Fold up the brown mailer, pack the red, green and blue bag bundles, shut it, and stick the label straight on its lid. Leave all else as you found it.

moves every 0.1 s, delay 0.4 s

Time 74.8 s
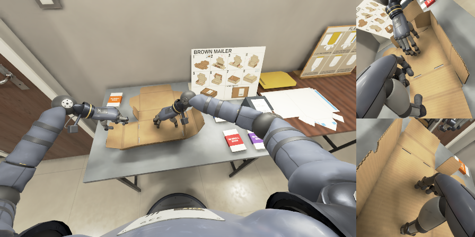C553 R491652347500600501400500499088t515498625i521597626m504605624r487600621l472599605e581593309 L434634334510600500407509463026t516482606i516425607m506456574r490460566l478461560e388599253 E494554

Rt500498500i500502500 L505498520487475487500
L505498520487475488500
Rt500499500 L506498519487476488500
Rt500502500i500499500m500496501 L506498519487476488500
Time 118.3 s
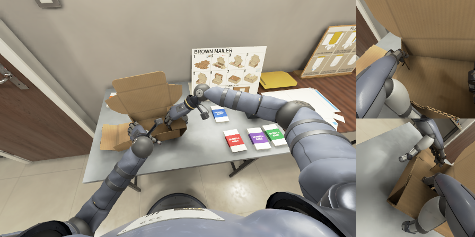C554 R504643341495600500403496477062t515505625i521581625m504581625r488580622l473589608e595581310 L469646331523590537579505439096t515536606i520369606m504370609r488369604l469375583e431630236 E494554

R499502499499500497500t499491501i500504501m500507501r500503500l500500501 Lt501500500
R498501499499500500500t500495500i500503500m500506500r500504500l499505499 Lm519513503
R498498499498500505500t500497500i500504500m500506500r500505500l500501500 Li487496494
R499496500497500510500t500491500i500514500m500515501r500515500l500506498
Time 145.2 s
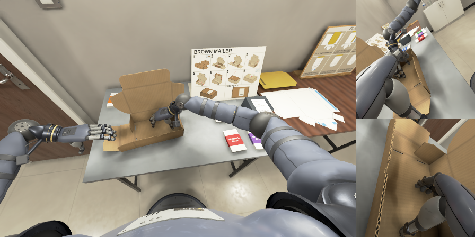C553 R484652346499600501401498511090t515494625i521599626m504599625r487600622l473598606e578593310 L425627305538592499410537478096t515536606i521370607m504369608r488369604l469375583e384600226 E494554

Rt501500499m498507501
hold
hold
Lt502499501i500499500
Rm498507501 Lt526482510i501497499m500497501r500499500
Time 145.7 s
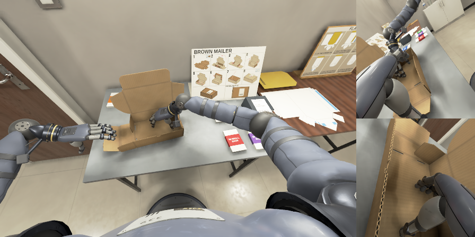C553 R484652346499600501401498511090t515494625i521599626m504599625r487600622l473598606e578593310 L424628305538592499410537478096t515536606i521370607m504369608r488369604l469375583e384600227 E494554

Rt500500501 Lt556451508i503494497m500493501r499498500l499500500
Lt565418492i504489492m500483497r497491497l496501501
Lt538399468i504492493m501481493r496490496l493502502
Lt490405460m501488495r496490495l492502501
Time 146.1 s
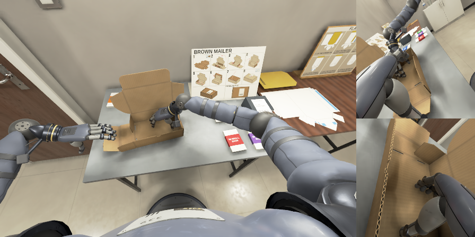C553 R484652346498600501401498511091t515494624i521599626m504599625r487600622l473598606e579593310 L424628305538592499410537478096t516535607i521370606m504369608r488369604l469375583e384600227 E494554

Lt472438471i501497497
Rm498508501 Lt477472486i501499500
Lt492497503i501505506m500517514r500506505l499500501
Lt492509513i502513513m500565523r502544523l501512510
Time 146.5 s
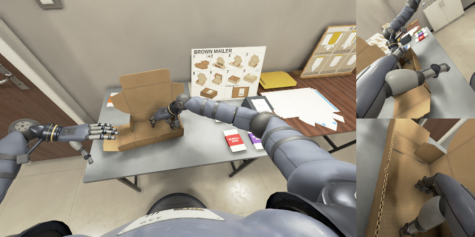C553 R484652346498600501401498511090t515494625i521599626m504599625r487600622l473598606e579593310 L424628305538592499410537478072t587441595i526359599m504349603r484359600l464377585e384600227 E494554

Lt485516518i502525519m500604493r506592506l509556518
Lt474519514i501527517m501591450r507597460l516583490
Lt477513508m500547443r505561441l515568458
Rt500500499m497508501 Lt483505502l511530453
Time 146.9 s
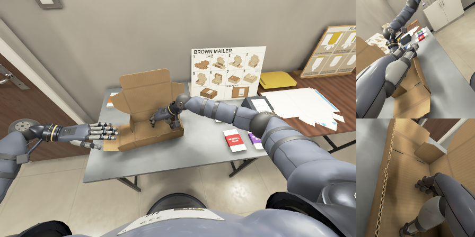C553 R484652346498600501401498511090t515494625i521599626m504599625r487600622l473598606e578593310 L424628305538592499410537478026t561400577i527361601m505357612r483360602l460377585e384600227 E494554

Lt489506501i500501501l504503475
Lt491505499i500501501m500499494r500499494
Rm497508500 L502509501l501500498
L510528498499497499500t499510499
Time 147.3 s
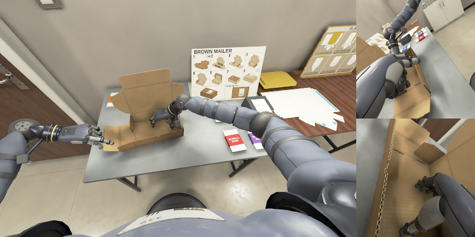C553 R484652346498600501401498511090t515494625i521599626m504599625r487600622l473598606e579593310 L424628305538592499410537478000t544415595i529389620m505460572r490464569l477463569e384600227 E494554

L515544498499495499500t499506501
L512548504500497500500t499503500
Rt500500501 L504540513
L494523521
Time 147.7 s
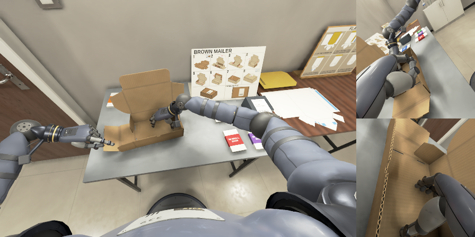C553 R484652346498600501401498511090t515494624i521599626m504600625r487600622l473598606e579593310 L425630305538592499410537478000t534418594i528390621m506459564r490463559l478463555e384600227 E494554

L487508525
R502511500m499506501 L489501528
L496500530
Rt500504501i500498501m501499501 L504501531
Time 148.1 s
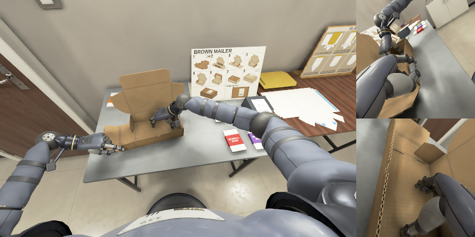C553 R484652346498600501401498511091t515494624i521599626m503600625r487600622l473598606e579593310 L429648307539592500411538474000t533422594i528391622m506459564r490463559l478463555e390607226 E494554

Rt500509502i500495501m501496501 L510501529i499499500
Rt500515502i500493501m501494501 L516501525
Rt500517502i500492501m501493501 L521501520i499499499
R503511499 L526500515i499498499
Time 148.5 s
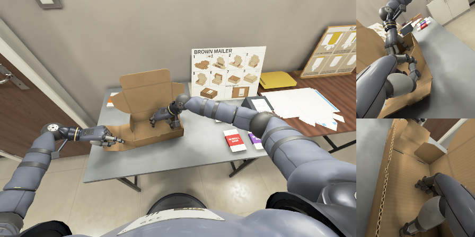C553 R485652346499600501401499511092t515494625i521599626m503603625r487600622l473598606e579593310 L426648319539592500411538474000t533422594i530391622m506459564r490463559l478463555e392609237 E494554

Rt500513501i500495501m501494501 L529500508i499499499
Rt500509501i500496501 L530501501i499498499
Rt500507501i500497501m501495501 L528501493
Rt500504500i500498500 L525501487
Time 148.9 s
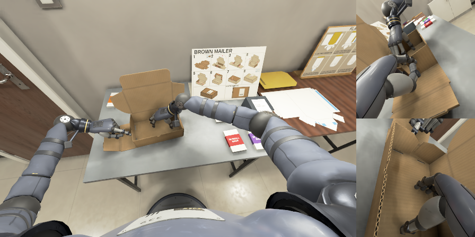C553 R485652346500600501401500512086t515499626i521596626m503602625r487600622l473598606e578593310 L434648328539592500411537474000t533422594i529391622m506459564r490463559l478463555e397610247 E494554

Rt500503500m500496501 L520501485
Ri500499500 L511501491i501499500
Rt500502500 L499500500
R503512499t500500501i500501500 L484500510i502499500
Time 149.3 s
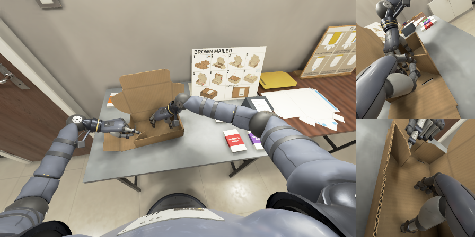C554 R485652346500600501401500512083t515501626i521595627m504602625r487600622l473598606e578593310 L446648327538592501411537474000t533422594i528391621m506459564r490463559l478463555e400613247 E494554

Rt500498500m501497501 L475496517
Ri500502499 L473490517i501500500
Rt500501500i500501500m501497501 L475483514i500501500
Rt500505500i500499500m500496500 L478477509
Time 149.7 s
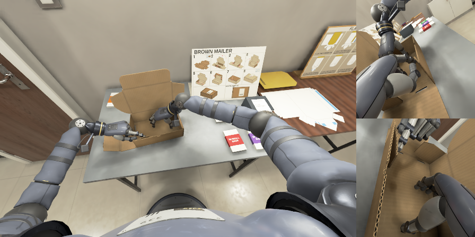C553 R484652347500600501401500512084t515500625i521596626m503602625r487600622l473598606e578593310 L449648324539592501411537474000t533422594i528389621m506459564r490463559l478463555e401615243 E494554

Rt500503500 L483477506
Rt500502500i500499500m500497501 L492487504
Rt500501500 L498497502
Rt500499500i500501500
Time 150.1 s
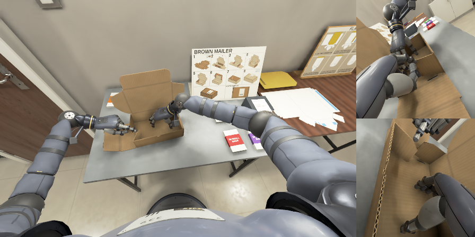C554 R484652346500600501401500512085t515500626i521597626m504601625r487600622l473598606e578593310 L438642330539592501411538474000t533422594i529390621m506459564r490463559l478463555e399611249 E494554

Rt500498500
Rm501498501
Rt500497500
Rt500497499i500501500
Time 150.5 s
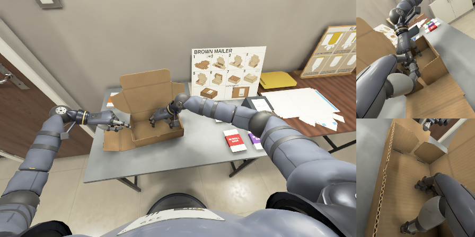C554 R484652346500600501401500512085t515499625i521597626m503601624r487600622l473598606e578593310 L435638330539592501411538474000t533422594i529390621m506459564r490463559l478463555e396608250 E494554

Rt500498499 L501501501
Rt500502500i500498500m500497501
Rt500502500i500498500
Rt500501500i500499500
Rt500499500i500501500m501498501 L499501501499499500500
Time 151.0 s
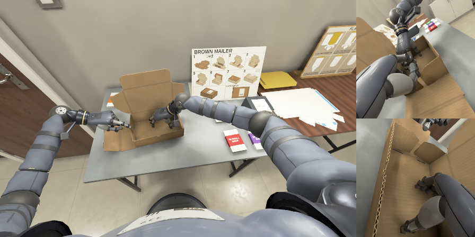C554 R484652346500600501401500512086t515499626i521598626m504601624r487600622l473598606e578593310 L435638330539592501411538474000t533422594i529390621m506459564r490463559l478463555e396608250 E494554

Rt500498500 L487502489495491499500
L470505475490481499500
L460507465487475499500
Rt499497499m500498501 L458507463486473498500
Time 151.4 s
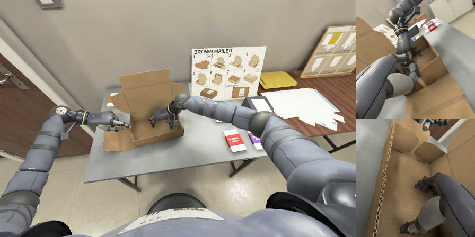C554 R484652346500600501401500512086t515499625i521597626m503601624r487600622l473598606e578593310 L435638330539592501411537474000t533422594i529390621m506459564r490463559l478463555e396609250 E494554

L459508463485473498500e483481443
L461509464485474498500
L462511463485474499500
L464513463486474499500
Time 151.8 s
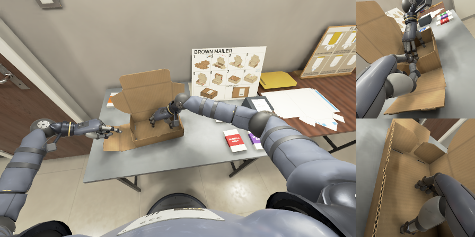C553 R484652347500600501401500512086t515498625i521598626m504601624r487600622l473598606e578593310 L422639319540591499423533445000t533422594i529390621m506459564r490463559l478463555e391607235 E494554

L480522474490482499500
L499531490495492499500
L515529503498498500500
L523519508
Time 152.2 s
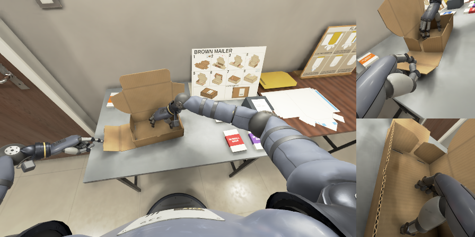C554 R484652346500600501401500512087t515498625i521598626m504601624r487600622l473598606e578593310 L406643303544590496452520414000t533422594i529390621m506459564r490463559l478463555e386599212 E494554

L526510508500500501500
L526506508500499502500
Rt500498500 L526504507500496508500
L527500505501494513500
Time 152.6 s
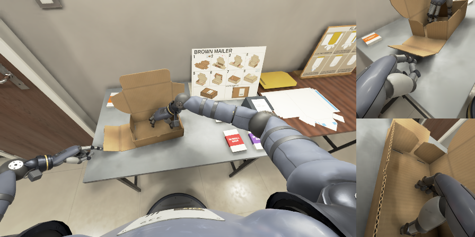C554 R484652346500600501401500512088t515497625i521598626m504601624r487600622l473598606e578593310 L406653298546589496464514408000t533422594i529390621m506459564r490463559l478463555e389600204 E494554

L526494505502495511500
L523490506
L520487507
L517482506i501499500
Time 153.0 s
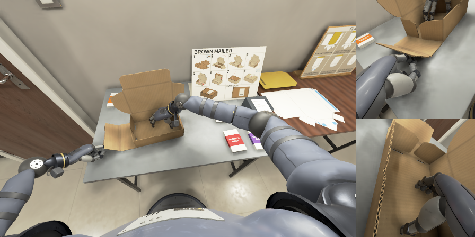C554 R484652346500600501401500512088t515497625i521598626m504601624r487600622l473598606e578593310 L417656301539592497466511407000t533422594i529390621m506459564r490463559l478463555e391602204 E494554

R505511499 L518481506i503498500
L519482507i503497499
L520484508i504497499
L521487509
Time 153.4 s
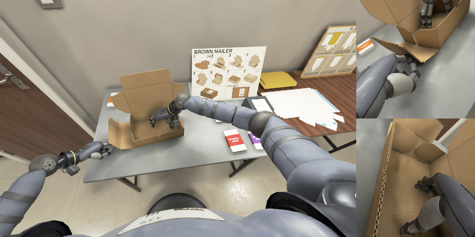C553 R485652347500600501401500512088t515496625i521598626m504601624r487600622l473598606e578593310 L426651304532595500469511406000t533422594i526393622m506459564r490463559l478463555e391601203 E494554

L522491510i503497499
L522495510
R504511499 L503500503i501497498
L479504495499502501500i501496498
